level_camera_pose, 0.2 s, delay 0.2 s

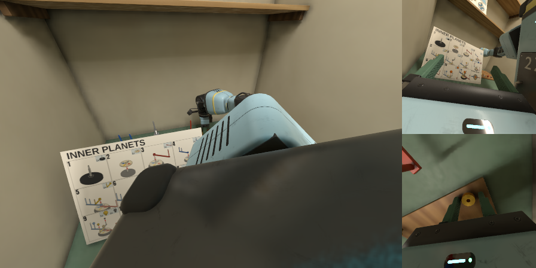R 22 526 728, 2 100 -1, -7 1 100, 42. L -183 371 -52, 2 -29 96, 98 -18 -7, 110. Base. Head -80 37. Camera 551, 0 60 80, 100 0 0
R505631432502600499493501600042 L454593237502471596598482493110 B500500500 E500500

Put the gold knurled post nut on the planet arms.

R505631432502600500493501600002
